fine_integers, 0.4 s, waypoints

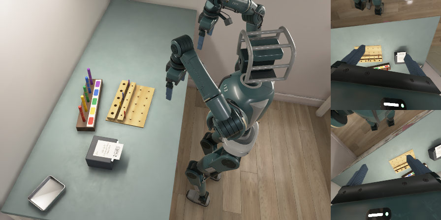R 288 12 500, 0 0 -100, 0 100 0, 110. L 286 303 456, 1 -1 -100, -1 100 -1, 110. Base. Camera 46 963 1219, 23 -56 -80, -88 -47 7
28804,1232,50007,9,31405,36,11000,28634,30255,45585,-99,31361,-132,11000,0,0,0

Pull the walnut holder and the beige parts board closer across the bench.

28798,1277,50036,10,31405,30,11000,29670,31326,44904,-2919,28924,-6001,11000,-13,-22,0
